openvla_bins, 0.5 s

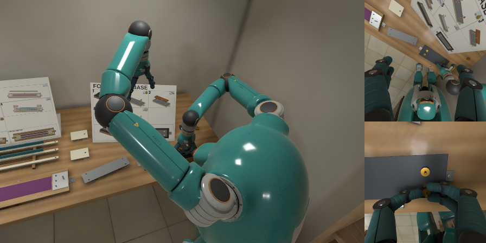R 6 160 1137, -13 74 66, 91 -17 38, 7, tips 0 -13 129, 12 11 130, -12 11 131. L -167 -112 873, -14 74 66, 59 -47 65, 126, tips 0 75 145, 12 -74 147, -12 -74 147. Base. Camera 1700, 14 -74 -66

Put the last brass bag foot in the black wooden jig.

127 131 133 128 128 128 0 128 128 128 128 128 128 128 128 128 128 128 128 128 128 128 255 128 128 128 128 128 128 128 128 128 128 128 128
